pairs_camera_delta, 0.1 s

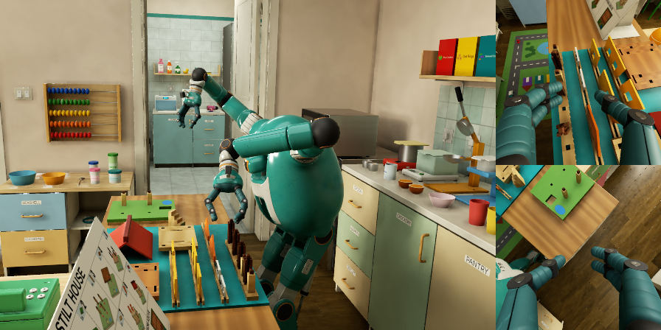R -275 -184 2015, -23 97 -11, -82 -13 56, 38, tips 0 -28 145, 12 27 147, -12 27 146. L -63 149 1287, -3 85 -53, -100 -2 2, 47, tips 0 33 145, 12 -32 146, -12 -32 146. Base. Camera 578, 3 -98 -21

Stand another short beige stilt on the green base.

R: position x=+0 y=+0 z=+0 grip=+1 thumb thumb_x=+0 thumb_y=+1 thumb_z=+0 index index_x=+0 index_y=+0 index_z=+0 middle middle_x=+0 middle_y=+0 middle_z=+0 | L: position x=+29 y=+16 z=-43 rotation rx=-0.1 ry=-6.6 rz=-1.5 grip=+1 thumb thumb_x=+0 thumb_y=+0 thumb_z=+0 index index_x=+0 index_y=+0 index_z=+0 middle middle_x=+0 middle_y=+0 middle_z=+0 | base forward=+0 left=+0 turn_left=+0.0
